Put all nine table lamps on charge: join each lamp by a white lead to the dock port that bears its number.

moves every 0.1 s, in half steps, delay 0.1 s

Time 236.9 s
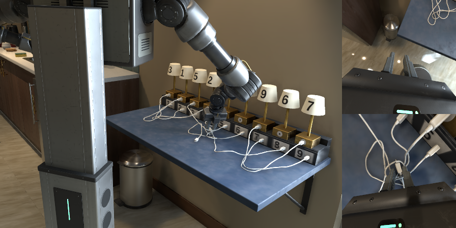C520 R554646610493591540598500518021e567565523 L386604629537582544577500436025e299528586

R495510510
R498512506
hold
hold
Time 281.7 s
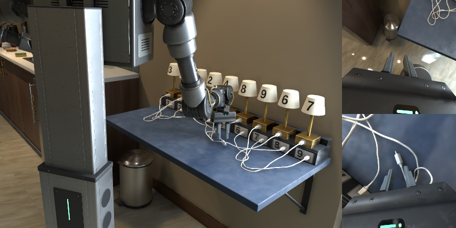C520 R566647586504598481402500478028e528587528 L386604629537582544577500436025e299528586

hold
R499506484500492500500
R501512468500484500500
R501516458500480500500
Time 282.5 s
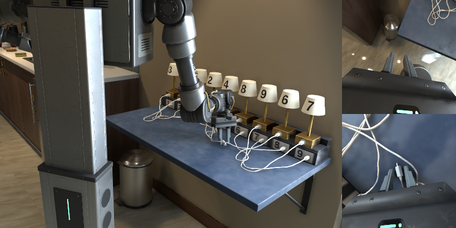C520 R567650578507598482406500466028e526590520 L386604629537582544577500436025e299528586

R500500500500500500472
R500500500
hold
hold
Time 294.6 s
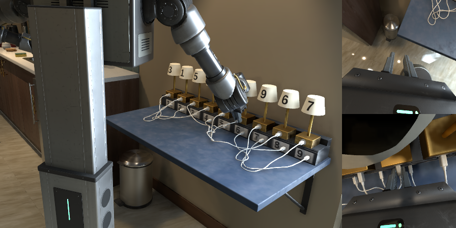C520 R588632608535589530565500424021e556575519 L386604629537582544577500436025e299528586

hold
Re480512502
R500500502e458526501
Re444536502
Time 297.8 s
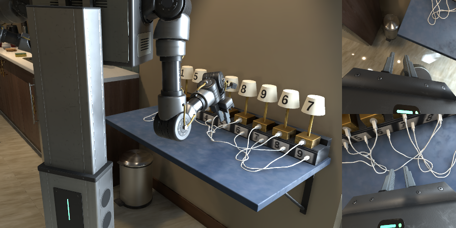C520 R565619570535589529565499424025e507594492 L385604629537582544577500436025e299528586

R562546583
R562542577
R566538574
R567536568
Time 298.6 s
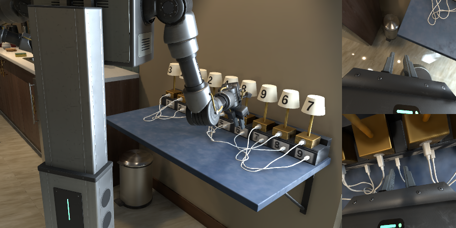C520 R590637598534589529565500424025e533589514 L386604629537582544577500436025e299528586

R500500500
hold
hold
R511524509e518494503
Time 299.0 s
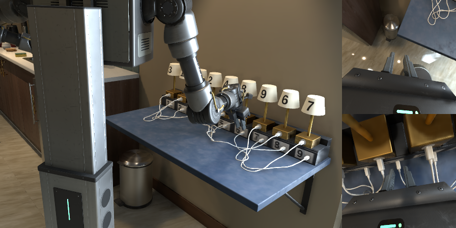C520 R590637598534589529565500424025e533589515 L386604629537582544577500436025e299528586

R519546516e525490514
R519546516
R509528509
R504510504
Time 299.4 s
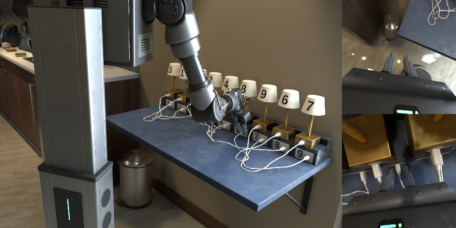C520 R593644601534589529565500424025e536587517 L386604629537582544577500436025e299528586

hold
hold
hold
R500502500500500500475
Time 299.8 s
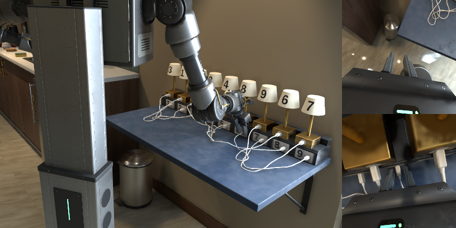C520 R593645601535589529565500424025e537587517 L386604629537582544577500436025e299528586

hold
hold
hold
hold
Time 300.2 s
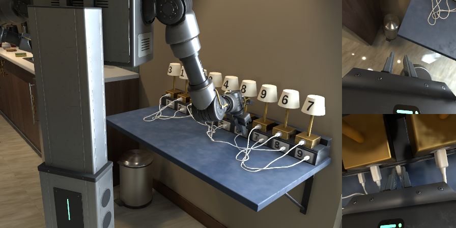C520 R593645601534589529565500424012e536587517 L386604629537582544577500436025e299528586

hold
R502500500
R506500502
R510502505
R511502507
R513504509
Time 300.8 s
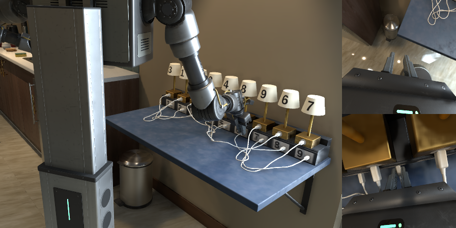C520 R593645601534589529565500424012e537587518 L385604629537582544577500436025e299528586

hold
hold
R513504507
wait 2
R506502500
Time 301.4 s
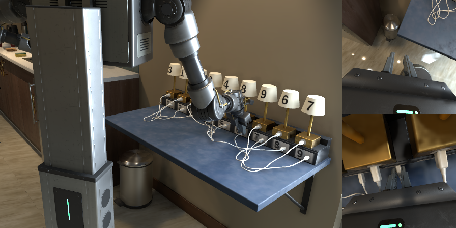C520 R593645601534590529565500424012e537586519 L385604629537582544577500436025e299529586

R498500496
hold
R498500496
hold
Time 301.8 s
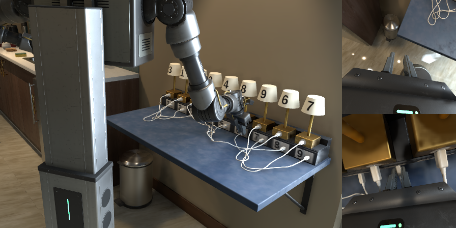C520 R593645601534589530565500424012e536587517 L386604629537582544577500436025e299528586

hold
hold
hold
R498500498500500500510
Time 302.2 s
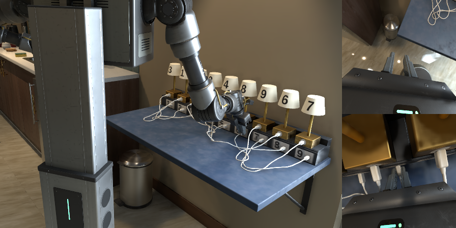C520 R593645601535589530565500424012e536587517 L386604629537582544577500436025e299528586

hold
hold
hold
R500496500500500500503
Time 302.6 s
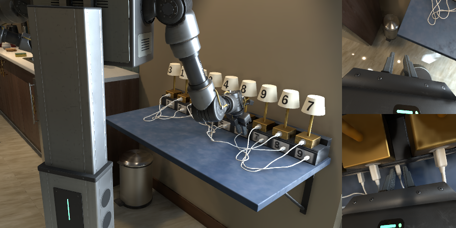C520 R593645600535589530565500424022e536587517 L386604629537582544577500436025e299528586

R495476492
R487452483
R482428474
R476416476
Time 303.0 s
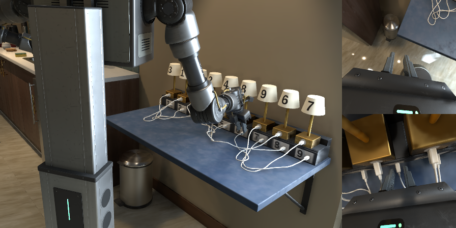C520 R591637598535589530565500424025e534588514 L386604629537582544577500436025e299528586

R464422497
R450438524
R438464553
R432486571
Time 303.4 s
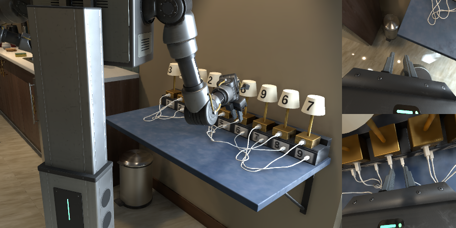C520 R583625599535589530565500424025e530590514 L386604629537582544577500436025e299528586

R431498579
R429500579
R429498579
R427500580
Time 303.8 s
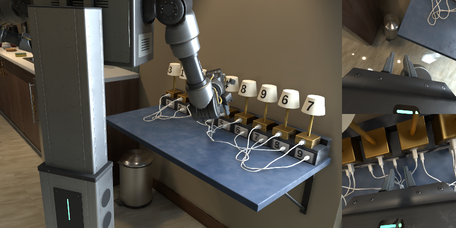C520 R568624617535589529565500424025e535586525 L386604629537582544577500436025e299528586

R429500581
R431504579
R446522572
R465544563
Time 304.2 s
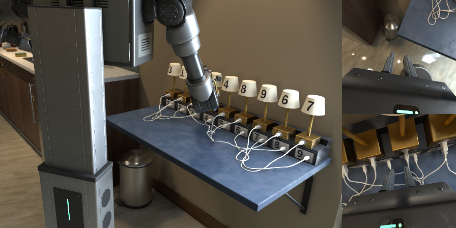C520 R556625631535589530565500424025e534583535 L386604629537582544577500436025e299528586

R486562549
R503564536
R509544517
hold
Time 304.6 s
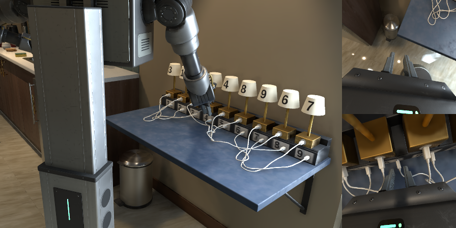C520 R554637640535589529565500424025e531579546 L386604629537582544577500436025e299528586

hold
hold
R500500500
R502504502
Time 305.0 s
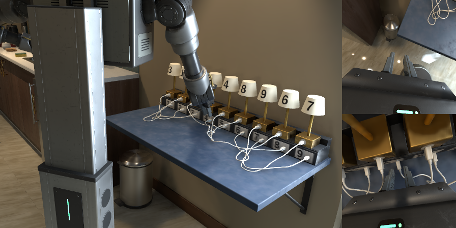C520 R554637640535589530565500424025e531579546 L386604629537582544577500436025e299528586

R511526509
R519546514
R517544511
R509528509
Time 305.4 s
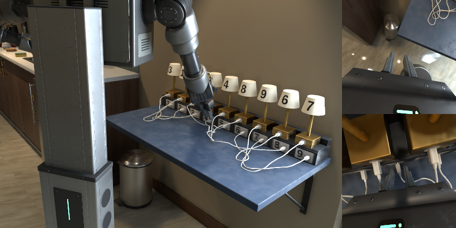C520 R557643642535589530565500424025e531577549 L386604629537582544577500436025e299528586

hold
R500504500
hold
R500500498500500500475
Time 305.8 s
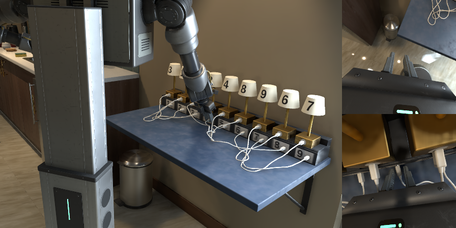C520 R557645642535589530565500424025e530576551 L386604629537582544577500436025e299528586

R502500500
R502500500
R504500498498502500500
hold
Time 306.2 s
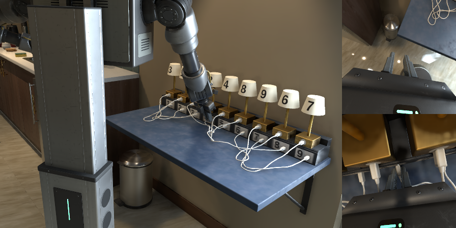C520 R557645643535589530565500424012e530576551 L386604629537582544577500436025e299528586

hold
R506502500
R508502503
R512504505
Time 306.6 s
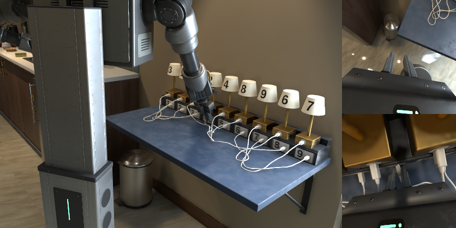C520 R557645643534589529565500424012e530576552 L385604629537582544577500436025e299528586

R515506507
R515506507
hold
hold
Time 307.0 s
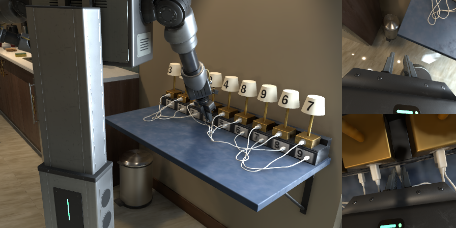C520 R557645643534589529565500424012e530575553 L385604628537582544577500436025e299528586

hold
R506504500
R500500496
R498500496
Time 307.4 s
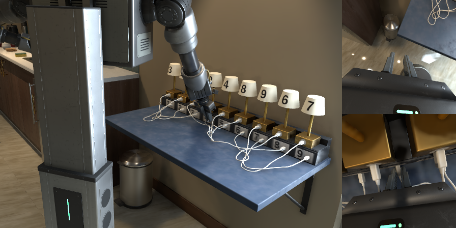C520 R557645643535589529565500424012e530576552 L386605629537582544577500436025e299529586

hold
R498500496
hold
hold
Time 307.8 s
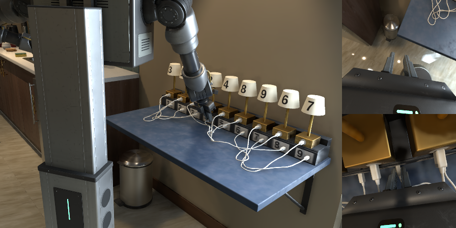C520 R557645643535589530565500424012e530576552 L386604629537582544577500436025e299528587

hold
R500500496500500500511
hold
hold
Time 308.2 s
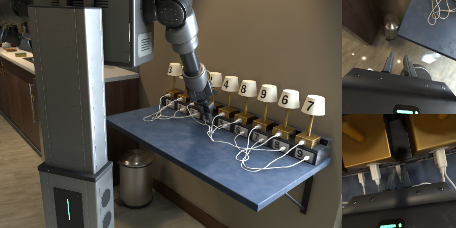C520 R557645643535589530565500424019e530576551 L386604629537582544577500436025e299528586

hold
R498496500
R493474491e511506483
R484448479
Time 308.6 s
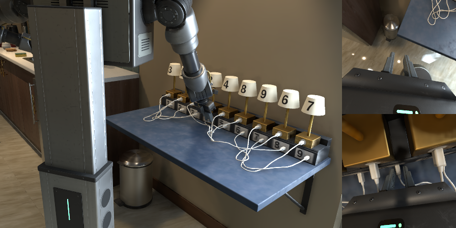C520 R557644642535589529565500424023e530576551 L386604629537582544577500436025e299528586

R478422468
R471410462500500502503
R464410449
R455424434
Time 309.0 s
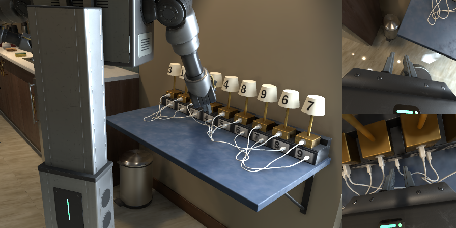C520 R552629636534589530565501424024e533580543 L386604629537582544577500436025e299528586

R448444420
R445460409
R444468403
R444468401
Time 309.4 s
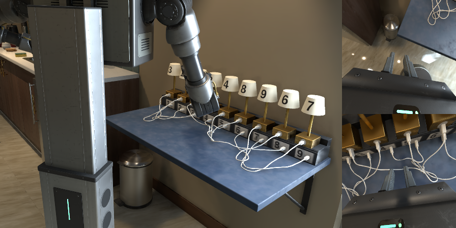C520 R541617618534589530565501424026e535585527 L386604629537582544577500436025e299528586

R444470401
R443472405
R445472409
R452476422e515498461
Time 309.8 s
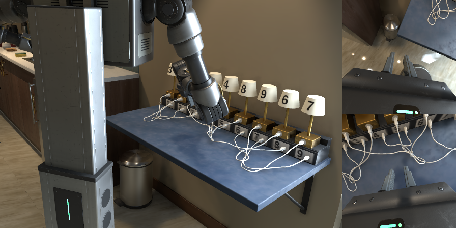C520 R531612601534589530565501424026e539586517 L386604629537582544577500436025e299528586

R470486449e506500476
R488494479e501500492
Re498500500
hold
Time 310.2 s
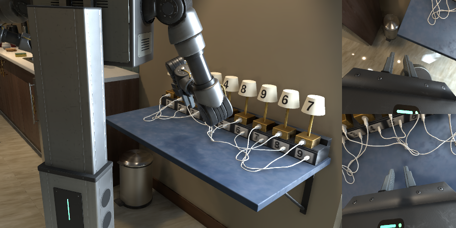C520 R526609593534589530565500424026e542585511 L386604629537582544577500436025e299528586

hold
hold
hold
R498500498
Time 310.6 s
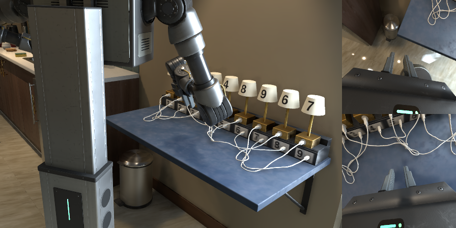C520 R526609593534589529565500424026e541585511 L386604629537582544577500436025e299528586

hold
hold
hold
R500500500
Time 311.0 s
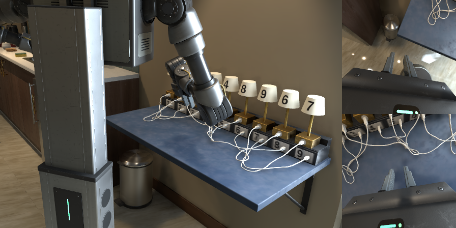C520 R526609593534589529565500424026e541585511 L386604629537582544577500436025e299528586

hold
hold
hold
hold
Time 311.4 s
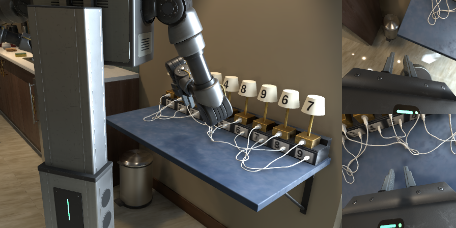C520 R526609593534589529565500424026e541585511 L386604629537582544577500436025e299528586

hold
hold
hold
hold
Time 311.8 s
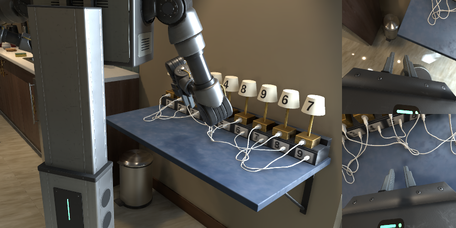C520 R526609593534589529565500424026e541585511 L386604629537582544577500436025e299528586

done
